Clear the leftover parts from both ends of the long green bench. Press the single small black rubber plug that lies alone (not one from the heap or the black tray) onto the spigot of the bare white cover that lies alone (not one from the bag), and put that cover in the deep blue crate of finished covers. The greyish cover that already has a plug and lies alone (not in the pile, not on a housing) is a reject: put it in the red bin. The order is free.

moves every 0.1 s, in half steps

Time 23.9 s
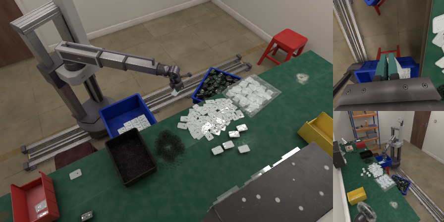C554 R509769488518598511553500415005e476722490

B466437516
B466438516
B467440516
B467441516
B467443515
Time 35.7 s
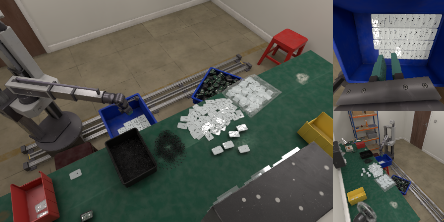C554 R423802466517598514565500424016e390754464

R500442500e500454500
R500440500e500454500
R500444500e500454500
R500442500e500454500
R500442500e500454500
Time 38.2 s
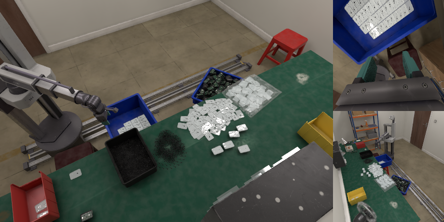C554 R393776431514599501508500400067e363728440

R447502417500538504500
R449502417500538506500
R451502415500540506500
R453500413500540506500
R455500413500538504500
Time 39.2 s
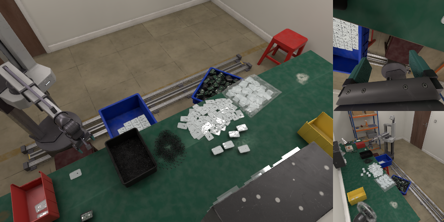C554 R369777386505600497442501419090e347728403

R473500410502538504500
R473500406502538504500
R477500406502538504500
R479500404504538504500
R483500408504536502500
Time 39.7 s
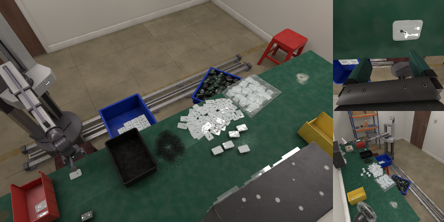C554 R363777361501600499418500443090e345728380

R487500422502532502500
R491500440500524502500
R496500466500514502500
R498500486
hold
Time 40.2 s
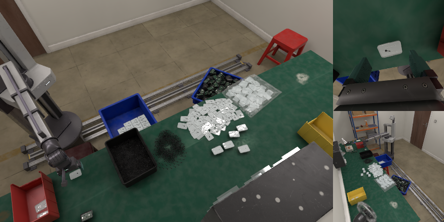C554 R360777348500600500408500460090e345728367

hold
hold
R500510502e498510502
R500526502e498526502
R500542500e498540500
R500548500e500546500
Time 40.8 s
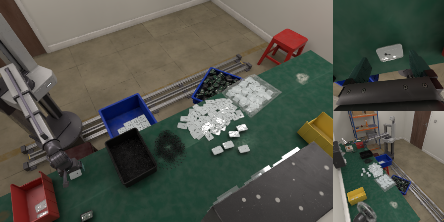C554 R360783348500600500409500459090e345733368

R500544500e500544500
R500528500e500528500
hold
hold
hold
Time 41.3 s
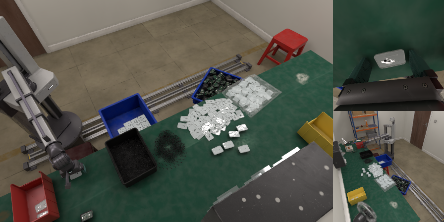C554 R360787348500600500409500459090e345739368

hold
R500500500500500500471
hold
hold
hold
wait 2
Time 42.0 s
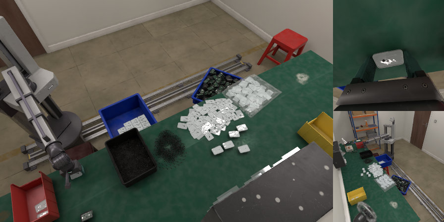C554 R360787348500600500409500459065e345739368

hold
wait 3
R500498500
R500490500e500490500
R500476500e500476500
R500460500e500462500
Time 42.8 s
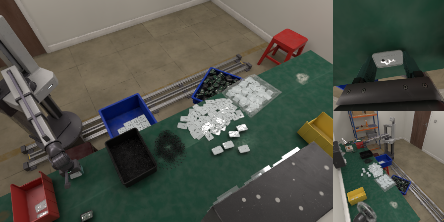C554 R360785348500600500409500459063e345737368

R500448500e500454500
R500440500e500452500
R500442500e500454500
R500442500e500454500
R500440500e500454500
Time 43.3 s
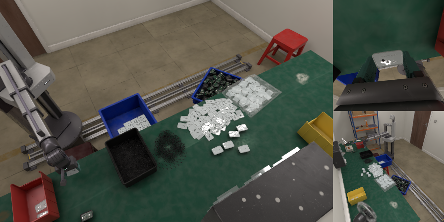C554 R360774348500600500409500459063e345724368

R500440500e500454500
R500440500e500454500
R500442500e500454500
R500442500e500454500
R500442500e500454500
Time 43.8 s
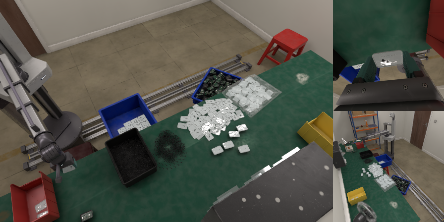C554 R360760348500600500409500459063e345712368

R500450500e500454500
R500462500e500462500
hold
hold
hold
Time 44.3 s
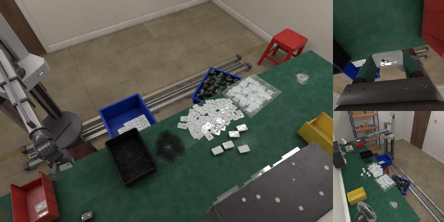C554 R360753348500600500409500459063e345704368

R472500480
R443498459
R421498445
R411500439
R405502435
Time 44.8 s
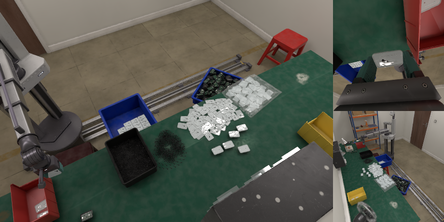C554 R346753338500600500409500459063e332704359

R407500435
R405500435500500500500
R409500437
R423500445
R441500457
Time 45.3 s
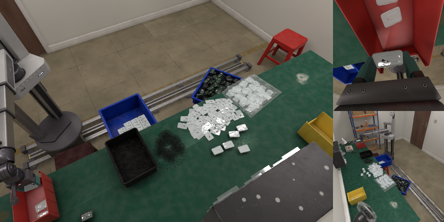C554 R322753322500600500409501459063e311704344

R466500476
R488500492
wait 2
R500500500
hold
R500506500e500508500
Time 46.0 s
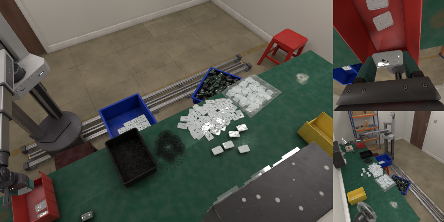C554 R318753319500600500409500459063e308704342

R500520500e500520500
R500536500e500536500
R500548500e500544500
R500558500e500548500
R500562500e500546500
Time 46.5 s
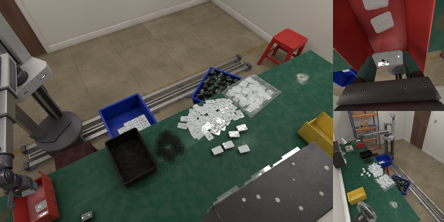C554 R318762319500600500409500459063e308713342

R500558500e500546500
R500560500e500546500
R500560500e500546500
R500558500e500546500
R500560500e500546500
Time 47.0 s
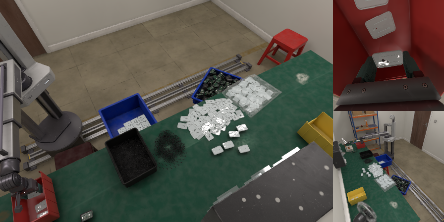C554 R318774319500600500409500459063e308726342

R500560500e500546500
R500556500e500546500
R500548500e500546500
R500534500e500534500
hold
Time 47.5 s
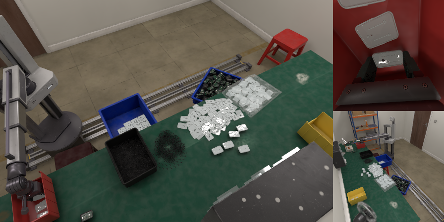C554 R318786319500600500409500459063e308737342

hold
hold
hold
R500500500500500500513
hold
hold
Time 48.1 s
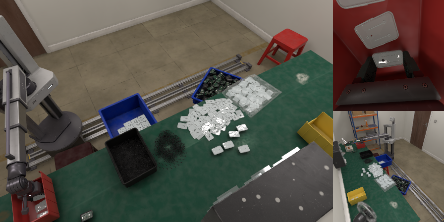C554 R318786319500600500409500459064e308737342

hold
hold
hold
R500498500
R500490500e500490500
R500478500e500478500
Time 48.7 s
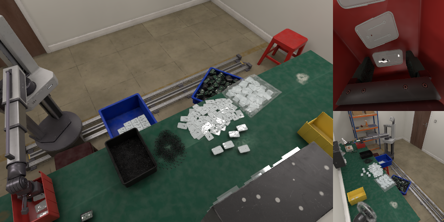C554 R318785319500600500409500459076e308737342

R500464500e500466500
R500450500e500458500
R500440500e500452500
R500440500e500454500
R500440500e500454500
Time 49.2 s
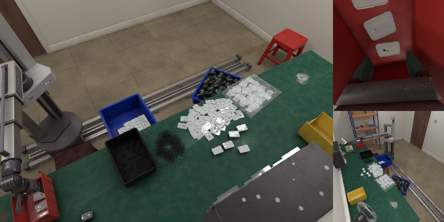C554 R318776319500600500409500459076e308726342

R500440500e500454500
R500442500e500454500
R500440500e500454500
R500442500e500454500
R500440500e500454500
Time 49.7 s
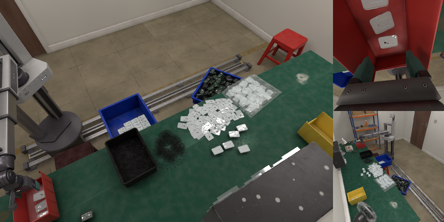C554 R318762319500600500409500459076e308713342

R500440500e500454500
R500448500e500454500
R500460500e500460500
R500478500e500478500
hold
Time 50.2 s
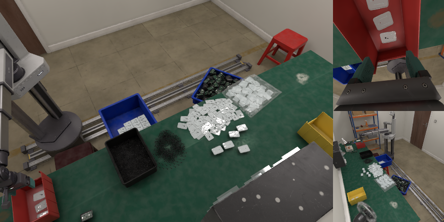C554 R318751319500600500409500459076e308703342

hold
hold
hold
hold
hold
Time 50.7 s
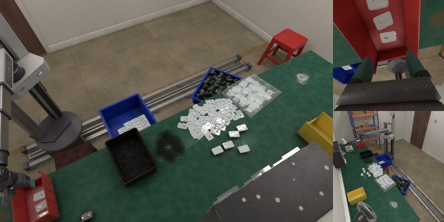C554 R318752319500600500409500459076e308703342

hold
hold
hold
hold
hold
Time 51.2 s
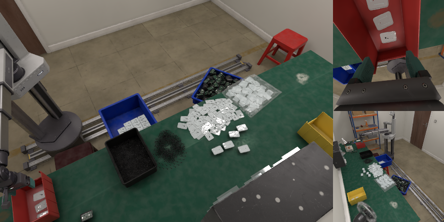C554 R318752319500600500409500459076e308703342

done
